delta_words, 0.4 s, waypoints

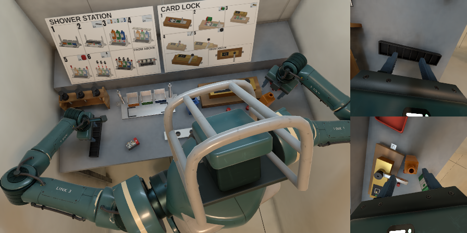R 415 919 458, 1 100 1, 72 0 -70, 70. L -368 1034 304, 1 100 0, 0 0 -100, 58. Base. Camera 1089, 0 94 35, 100 0 0

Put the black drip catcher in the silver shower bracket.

R right 3 down 2 near 4 cw 19 L right 0 B500500500
